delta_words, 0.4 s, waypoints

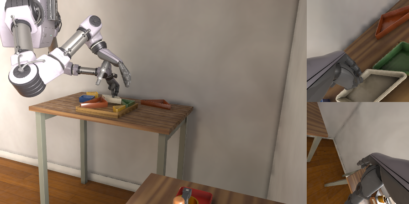R -157 186 1081, -1 97 -24, 99 5 16, 96, tips 15 -12 123, 26 105 124, 5 106 125, -16 106 122, -40 102 103. L -267 422 1913, -6 99 -13, -46 -14 -88, 0, tips 15 -40 124, 21 -54 125, 5 -52 125, -12 -42 56, -28 -39 51. Base. Camera 489, 1 23 97, 100 -5 0

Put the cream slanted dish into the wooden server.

R right 0 L left 1 down 14t506465481i498519491m500517490r500501501l500500500 B500500500
